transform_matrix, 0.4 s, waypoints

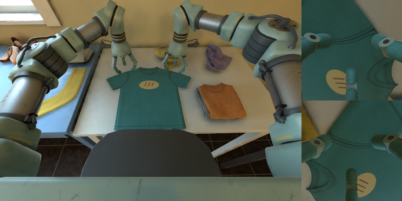R 611 -124 864, 0 0 -100, -97 25 0, 59, tips 0 -38 146, 32 19 147, -32 19 147. L 608 134 864, 0 0 -100, 96 27 0, 60, tips 0 38 147, 33 -19 147, -33 -19 147. Base. Head 0 54. Camera 100 0 1284, 58 0 -82, 0 -100 0
right matrix: -0.253 -0.967 -0.003 0.611 -0.967 0.253 -0.004 -0.124 0.005 0.002 -1.000 0.864; gripper: 0.059; thumb: 0.000 -0.038 0.146; index: 0.032 0.019 0.147; middle: -0.032 0.019 0.147
left matrix: -0.268 0.963 0.000 0.608 0.963 0.268 -0.003 0.134 -0.003 -0.001 -1.000 0.864; gripper: 0.060; thumb: 0.000 0.038 0.147; index: 0.033 -0.019 0.147; middle: -0.033 -0.019 0.147
base: 0.000 0.000 0.000
head: 0.000 0.948

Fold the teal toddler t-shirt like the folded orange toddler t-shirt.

right matrix: 0.167 -0.986 0.000 0.616 -0.986 -0.167 0.000 -0.128 0.000 0.000 -1.000 0.850; index: 0.033 0.019 0.147; middle: -0.033 0.019 0.147
left matrix: 0.148 0.989 0.003 0.612 0.989 -0.148 -0.002 0.139 -0.002 0.003 -1.000 0.851
head: 0.001 0.948
